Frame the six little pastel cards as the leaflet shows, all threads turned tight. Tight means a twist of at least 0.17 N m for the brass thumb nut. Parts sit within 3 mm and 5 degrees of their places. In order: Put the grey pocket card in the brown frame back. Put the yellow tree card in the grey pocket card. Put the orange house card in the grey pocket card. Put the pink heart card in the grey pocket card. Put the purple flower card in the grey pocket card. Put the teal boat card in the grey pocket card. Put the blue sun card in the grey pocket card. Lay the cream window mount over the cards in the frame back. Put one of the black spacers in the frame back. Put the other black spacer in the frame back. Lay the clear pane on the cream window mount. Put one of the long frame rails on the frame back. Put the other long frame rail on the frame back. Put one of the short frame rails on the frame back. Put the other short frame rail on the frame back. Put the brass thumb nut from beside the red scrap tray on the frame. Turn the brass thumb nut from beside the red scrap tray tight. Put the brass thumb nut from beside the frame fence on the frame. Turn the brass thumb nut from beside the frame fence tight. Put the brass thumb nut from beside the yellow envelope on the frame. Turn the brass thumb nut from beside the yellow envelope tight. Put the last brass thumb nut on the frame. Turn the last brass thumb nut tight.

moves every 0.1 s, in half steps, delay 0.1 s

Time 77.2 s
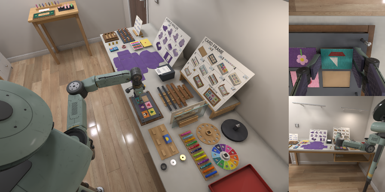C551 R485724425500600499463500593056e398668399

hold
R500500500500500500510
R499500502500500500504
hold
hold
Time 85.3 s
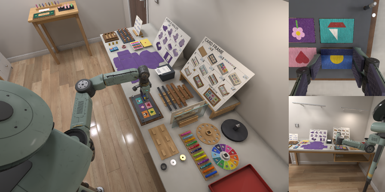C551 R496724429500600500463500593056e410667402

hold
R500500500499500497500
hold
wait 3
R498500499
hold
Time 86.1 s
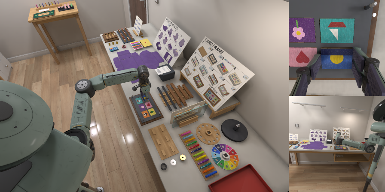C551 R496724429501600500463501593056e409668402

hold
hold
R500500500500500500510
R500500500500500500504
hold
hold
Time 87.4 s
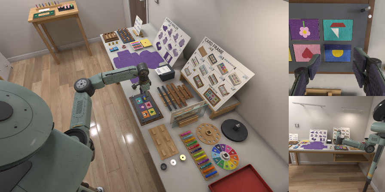C551 R497717429501600500463501593060e410664401

R557440436500500500493
R566444427e554464495
R567444425500500500482e560460491
R560448431e558466490
R552454443500500500486e554474490
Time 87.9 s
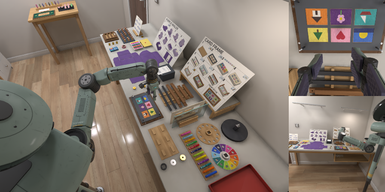C551 R511700412501600500463500593049e422654400

R542462454e545478490
R534472461500500500486e536482490
R539468456e541482489
R551456445498500499487e555474482
R561448434e568468475
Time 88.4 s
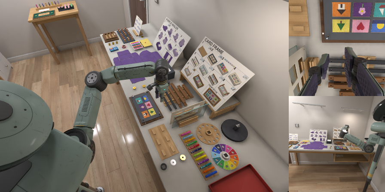C551 R523690399501600501462500593025e434648397

R562446430499500502500e573468468
R561446432e572472466
R557450436500498500500e566474465
R543464452e547482471
R529476467
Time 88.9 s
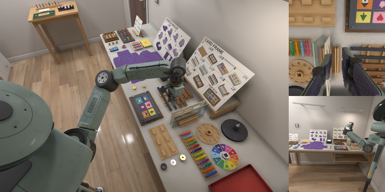C551 R539676382500600500462500593019e452640389

R514488485
hold
hold
hold
R514508507
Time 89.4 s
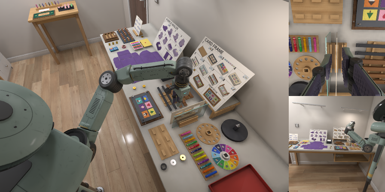C551 R543672377500600500462500592019e457638386

R532518513500500500496
R552532521
R571542527
R578548531
R577554530501502498500
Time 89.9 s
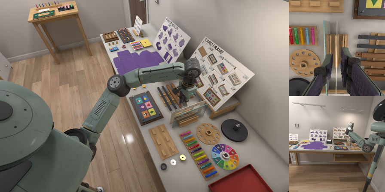C551 R555679382500600499462501592015e466643383

R554558521e543528480
R528556511e517522497
R509546504e500518509
R502536501
R500520500
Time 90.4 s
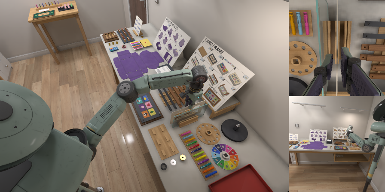C551 R565693386500600500463500593015e476651379

R500508500
hold
hold
R500500500500500500486
hold
hold
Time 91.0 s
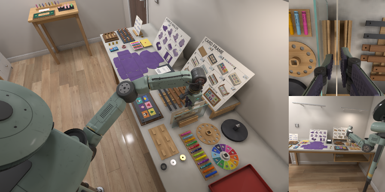C551 R565695386501600500463500593012e476652380

hold
hold
hold
R500498500
hold
hold
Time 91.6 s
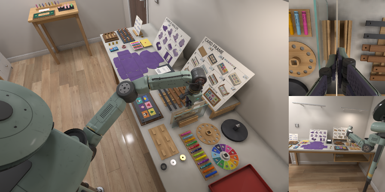C551 R565695386501600500463500593001e476652380

hold
R500482500
R497462501
R496446500499498497500
R490444502498496495500
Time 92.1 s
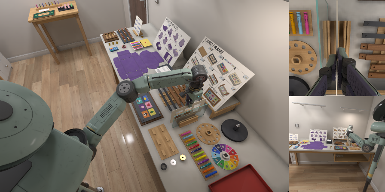C551 R564690386501600500462501593001e476650379

R474452508496492489500e457476521
R456466512493486483500e418482547
R441472516489482477500e393492562
R436472518486480473500e378500561
R433478519485478471500e374508555
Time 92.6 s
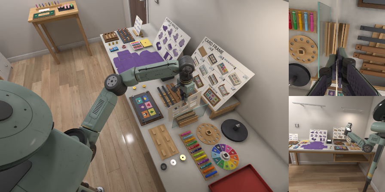C551 R555679389516599496453512588001e461645387

R434484517485478471500
R437494516485478471500
R440500514487478472500
R442508514487478472500
R445512513486480473500e391546514
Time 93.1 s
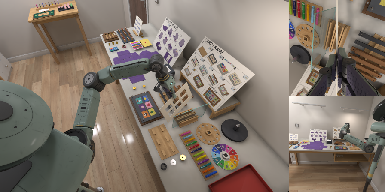C551 R538676393544590491443535574001e429651398

R447518513486480473500e395550507
R453520511488480474500e404554501
R457520511489482477500e411556495
R457520511489484477500
R455526512490482475500
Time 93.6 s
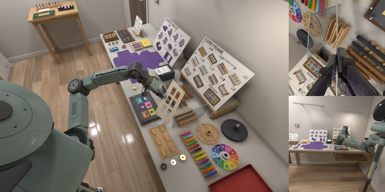C551 R525681396565575492442557558001e402664400

R453530511488480474500
R451534510486480473500
R448534511487478472500e412582456
R450536512489478472500e419582448
R451538510489480472500e425588440
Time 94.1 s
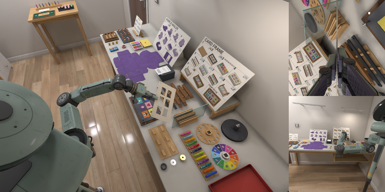C551 R512690399583556499449576540001e379685392

R451542510487478472500
R451542510487478472500
R451542510486478473500
R451544510488480474500
R452544508489480472500
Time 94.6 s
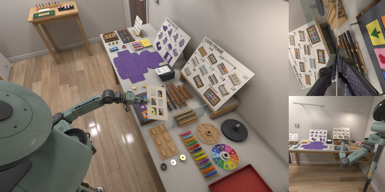C551 R499701402594533512465591522001e362711372

R452546508487478472500e476594382
R454546509487478472500e485580382
R454546509488480474500e493568384
R454544509488480474500e500558385
R455540510489480477500e501540396
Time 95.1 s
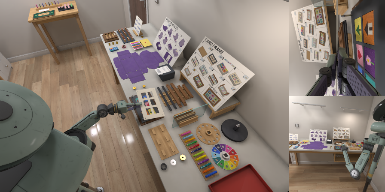C551 R486713404595510528488599506001e357735341

R465534508492484480500e502526421
R478522505493490488500
R489512504496496494500
hold
hold
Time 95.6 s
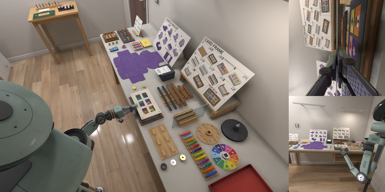C551 R479719405593500538500600500001e358741323

hold
R498502499
R498506499
R498510499
R500510500501500498500
R500508500
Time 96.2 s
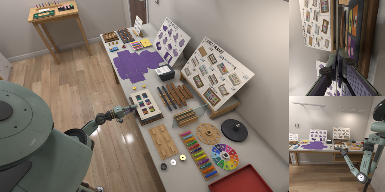C551 R479720405593500538500600500001e358742322

R500510500
R500500500
hold
hold
hold
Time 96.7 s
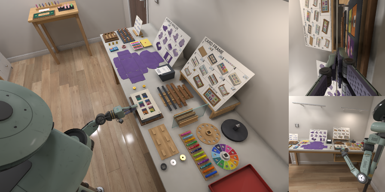C551 R479720405593499538501600500001e358742322

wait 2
R502500501
R501500503
R502500501
R501500498
hold
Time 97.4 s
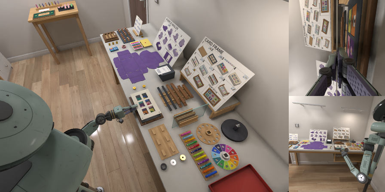C551 R479721405593499538501600500001e358742322

R499500497
R498500499
R497500501
hold
hold
